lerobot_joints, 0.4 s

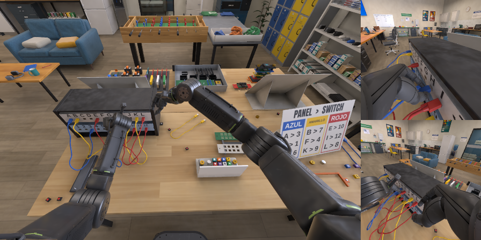R joints 59 10 -57 75 64 -57 34, 578 113 306, -26 50 -83, 89 46 0, 11, tips 13 23 104, 13 56 105, 5 36 62, -8 34 56, -18 33 50. L joints 23 11 -8 82 -30 -73 112, 629 339 180, 65 1 -76, 1 -100 0, 4, tips 14 -27 105, 13 -50 106, 5 -37 58, -9 -35 52, -18 -34 47. Torso joints 924. Base. Head 0 48. Camera 133 1 742, 67 0 -75, 0 -100 0
{"right_j1.pos": 59.1, "right_j2.pos": 9.9, "right_j3.pos": -57.0, "right_j4.pos": 75.2, "right_j5.pos": 63.9, "right_j6.pos": -56.7, "right_j7.pos": 33.5, "right_grip.pos": 14, "right_thumb_x.pos": 13.2, "right_thumb_y.pos": 22.6, "right_thumb_z.pos": 104.4, "right_index_x.pos": 12.9, "right_index_y.pos": 56.3, "right_index_z.pos": 105.5, "right_middle_x.pos": 5.4, "right_middle_y.pos": 36.1, "right_middle_z.pos": 62.1, "right_ring_x.pos": -8.2, "right_ring_y.pos": 33.6, "right_ring_z.pos": 55.6, "right_little_x.pos": -17.6, "right_little_y.pos": 32.6, "right_little_z.pos": 49.6, "left_j1.pos": 23.1, "left_j2.pos": 10.7, "left_j3.pos": -7.5, "left_j4.pos": 82.0, "left_j5.pos": -30.2, "left_j6.pos": -73.2, "left_j7.pos": 112.0, "left_grip.pos": 5, "left_thumb_x.pos": 13.5, "left_thumb_y.pos": -26.9, "left_thumb_z.pos": 104.8, "left_index_x.pos": 13.4, "left_index_y.pos": -50.5, "left_index_z.pos": 105.9, "left_middle_x.pos": 5.1, "left_middle_y.pos": -36.9, "left_middle_z.pos": 58.3, "left_ring_x.pos": -8.6, "left_ring_y.pos": -34.7, "left_ring_z.pos": 52.0, "left_little_x.pos": -18.3, "left_little_y.pos": -33.6, "left_little_z.pos": 46.9, "t1.pos": 924.0, "forward.pos": 0.0, "left.pos": 0.0, "turn_left.pos": 0.0, "pan.pos": 0.0, "tilt.pos": 48.1}

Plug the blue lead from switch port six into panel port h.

{"right_j1.pos": 59.1, "right_j2.pos": 9.9, "right_j3.pos": -57.0, "right_j4.pos": 75.3, "right_j5.pos": 63.9, "right_j6.pos": -56.7, "right_j7.pos": 33.5, "right_grip.pos": 14, "right_thumb_x.pos": 13.1, "right_thumb_y.pos": 22.7, "right_thumb_z.pos": 104.4, "right_index_x.pos": 13.0, "right_index_y.pos": 55.4, "right_index_z.pos": 105.4, "right_middle_x.pos": 5.3, "right_middle_y.pos": 36.2, "right_middle_z.pos": 62.3, "right_ring_x.pos": -8.3, "right_ring_y.pos": 33.7, "right_ring_z.pos": 55.1, "right_little_x.pos": -17.4, "right_little_y.pos": 32.6, "right_little_z.pos": 49.5, "left_j1.pos": 22.5, "left_j2.pos": 10.9, "left_j3.pos": -7.5, "left_j4.pos": 82.7, "left_j5.pos": -30.0, "left_j6.pos": -73.1, "left_j7.pos": 111.9, "left_grip.pos": 0, "left_thumb_x.pos": 13.4, "left_thumb_y.pos": -29.2, "left_thumb_z.pos": 104.4, "left_index_x.pos": 14.0, "left_index_y.pos": -46.2, "left_index_z.pos": 104.8, "left_middle_x.pos": 5.1, "left_middle_y.pos": -36.9, "left_middle_z.pos": 60.3, "left_ring_x.pos": -8.6, "left_ring_y.pos": -33.7, "left_ring_z.pos": 53.4, "left_little_x.pos": -17.3, "left_little_y.pos": -33.3, "left_little_z.pos": 48.4, "t1.pos": 923.9, "forward.pos": -0.2, "left.pos": 0.0, "turn_left.pos": 0.0, "pan.pos": -0.1, "tilt.pos": 48.1}
